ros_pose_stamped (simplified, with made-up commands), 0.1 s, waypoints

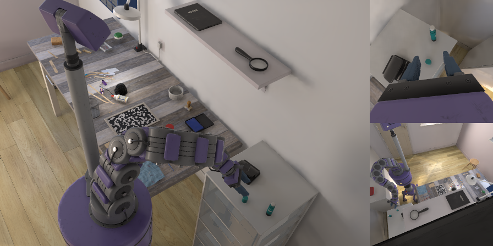R 581 63 279, 62 -25 -74, -37 -93 1, 58. Base. Camera 99 -682 1538, 17 66 -73, 98 -18 6
pose: {position: {x: 0.5811, y: 0.0628, z: 0.2795}, orientation: {x: 0.917, y: -0.175, z: 0.351, w: 0.071}}
gripper: {position: 0.0576}
base: {forward: 0.0000, left: 0.0000, turn_left: 0.000}

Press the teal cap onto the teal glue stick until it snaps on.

pose: {position: {x: 0.5965, y: 0.0803, z: 0.2155}, orientation: {x: 0.924, y: -0.175, z: 0.333, w: 0.070}}
gripper: {position: 0.0536}
